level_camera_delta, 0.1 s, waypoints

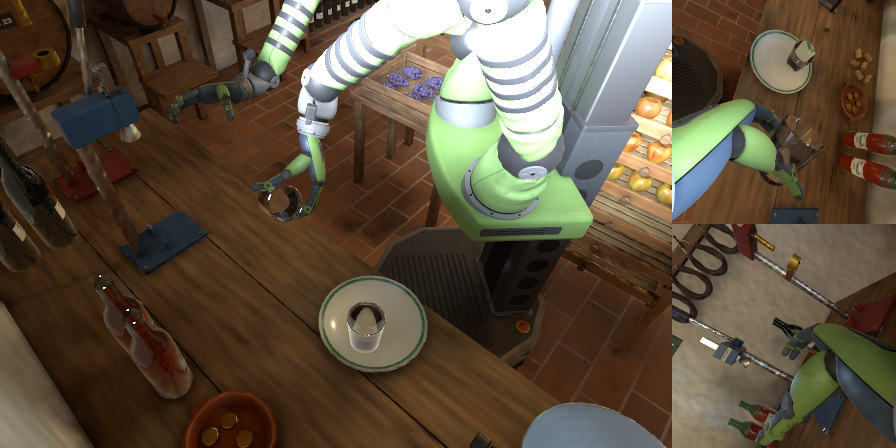R -311 576 867, -3 -4 -100, -100 -1 3, 113, tips 15 -23 143, 23 105 144, 6 105 144. L -135 622 638, -77 51 -38, -63 -70 34, 67, tips 15 0 146, 23 -83 144, 6 -81 144. Camera 810, -1 74 68, 100 1 0

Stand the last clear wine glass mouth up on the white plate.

R500500500500500501501t500499500i500500500m500500500 L564520462466477463485t501487502i499514498m500507498
